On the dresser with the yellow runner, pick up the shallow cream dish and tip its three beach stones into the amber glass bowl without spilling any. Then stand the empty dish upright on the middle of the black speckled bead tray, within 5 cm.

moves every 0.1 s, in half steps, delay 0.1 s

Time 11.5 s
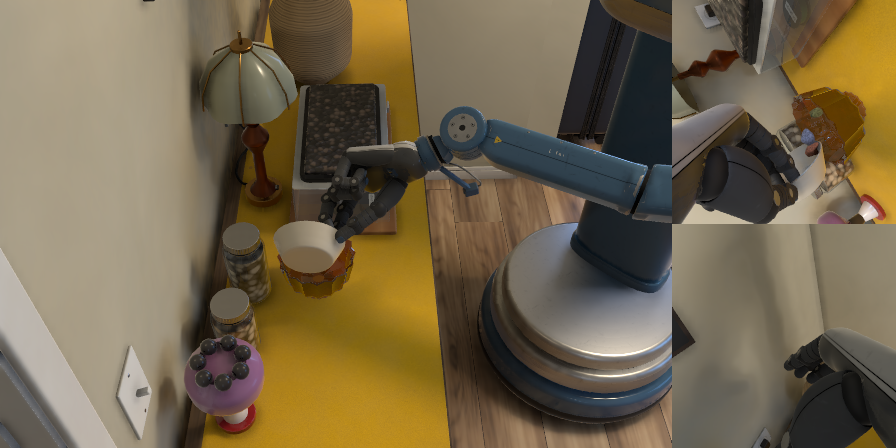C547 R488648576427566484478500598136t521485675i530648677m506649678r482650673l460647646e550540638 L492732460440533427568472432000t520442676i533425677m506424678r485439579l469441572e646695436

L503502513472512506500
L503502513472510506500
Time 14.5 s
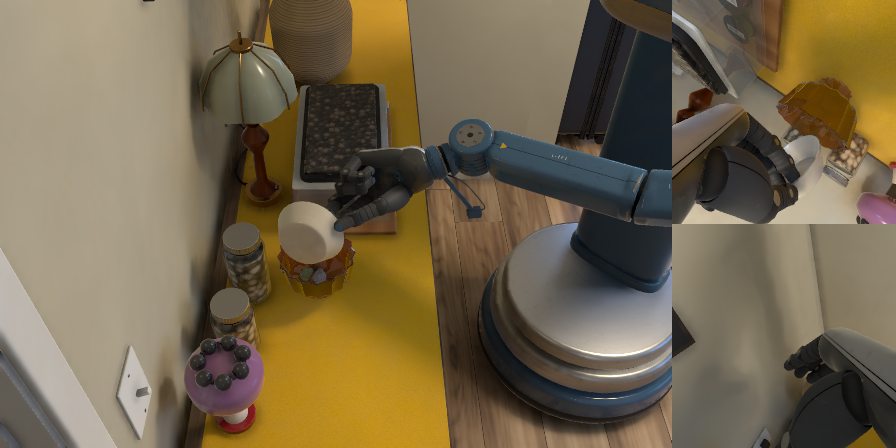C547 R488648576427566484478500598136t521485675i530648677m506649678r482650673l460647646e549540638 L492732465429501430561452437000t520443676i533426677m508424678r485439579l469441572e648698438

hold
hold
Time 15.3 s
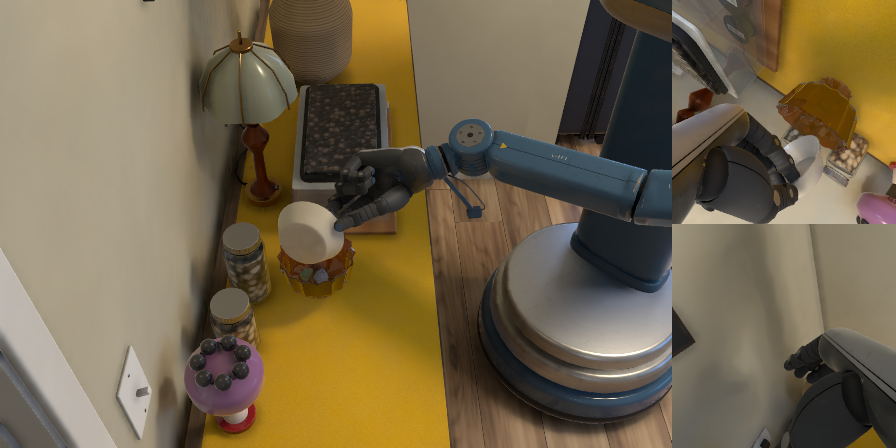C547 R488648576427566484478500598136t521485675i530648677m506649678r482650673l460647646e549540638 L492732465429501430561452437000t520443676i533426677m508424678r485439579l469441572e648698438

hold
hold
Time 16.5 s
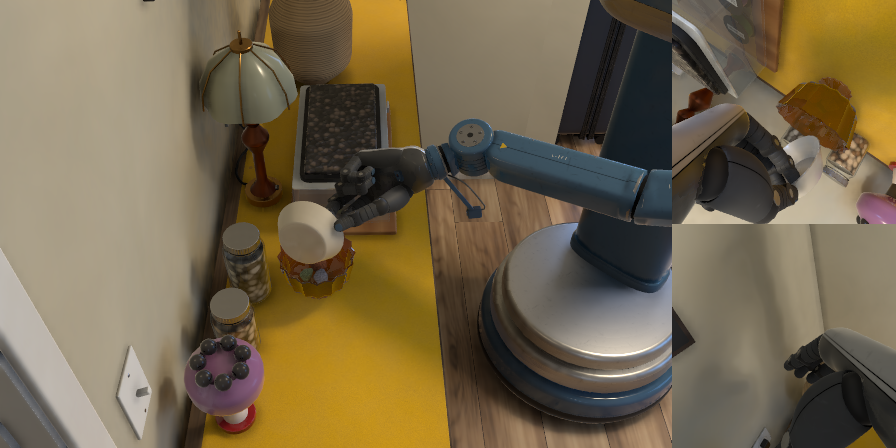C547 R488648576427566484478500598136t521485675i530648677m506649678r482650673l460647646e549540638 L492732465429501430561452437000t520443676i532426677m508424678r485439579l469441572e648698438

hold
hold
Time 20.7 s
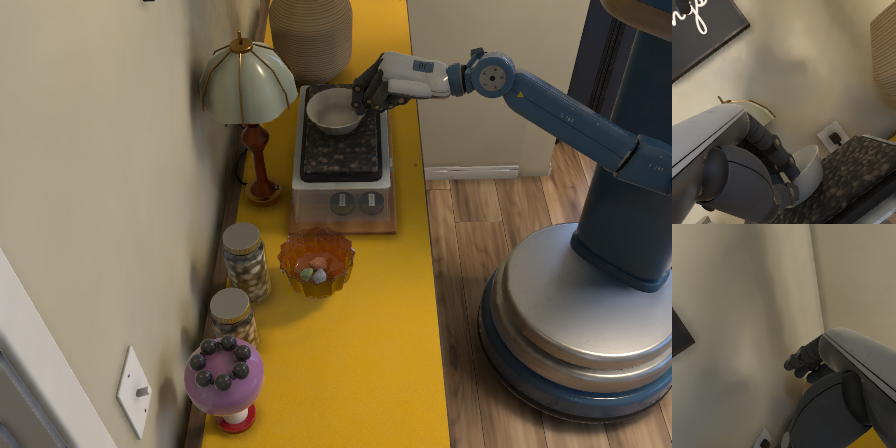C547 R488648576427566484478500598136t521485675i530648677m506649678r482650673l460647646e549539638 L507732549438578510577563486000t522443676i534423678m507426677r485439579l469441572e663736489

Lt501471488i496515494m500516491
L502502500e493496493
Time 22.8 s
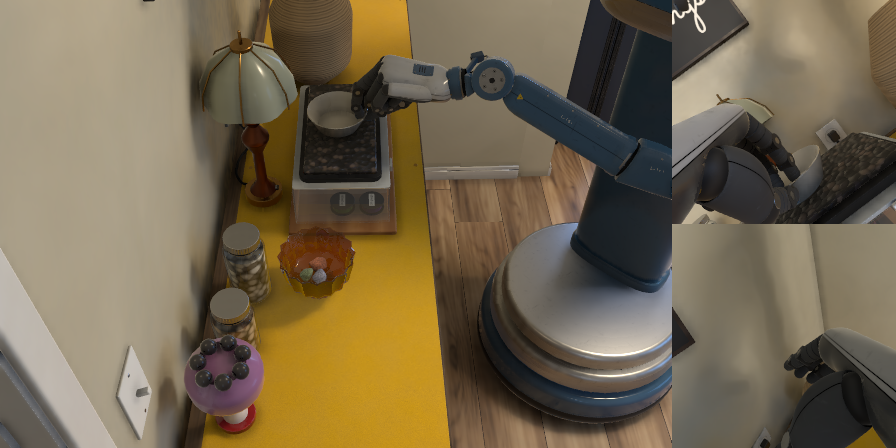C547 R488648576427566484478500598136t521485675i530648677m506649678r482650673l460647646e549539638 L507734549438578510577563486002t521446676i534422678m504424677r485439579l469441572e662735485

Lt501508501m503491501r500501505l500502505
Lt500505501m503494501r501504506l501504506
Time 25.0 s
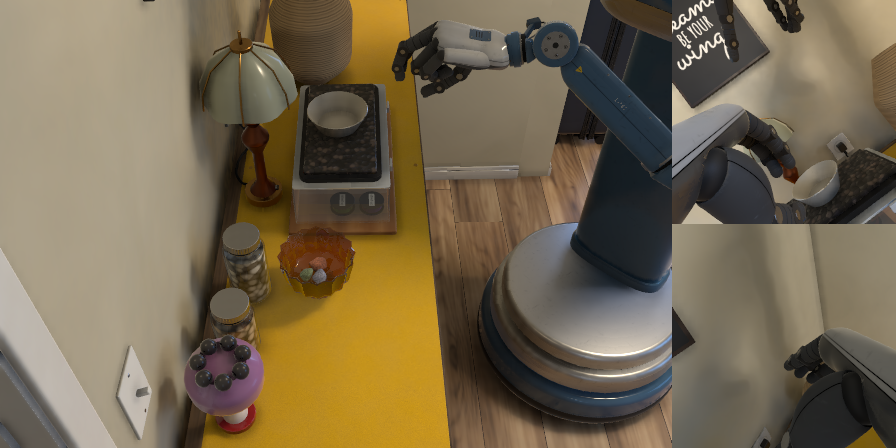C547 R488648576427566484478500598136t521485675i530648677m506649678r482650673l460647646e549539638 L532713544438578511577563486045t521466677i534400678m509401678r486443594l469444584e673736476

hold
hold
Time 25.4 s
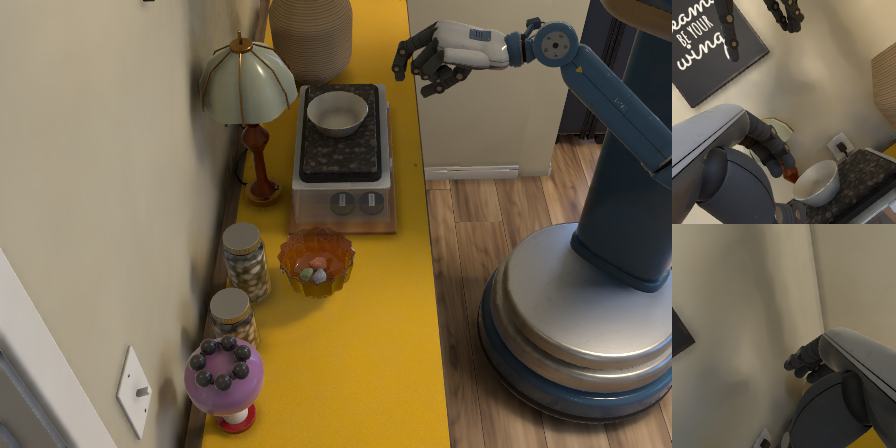C547 R488648576427566484478500598136t521485675i530648677m506649678r482650673l460647646e549540638 L531713544438578511577563486045t521466677i534400678m509401678r486443594l469444584e673736476

done
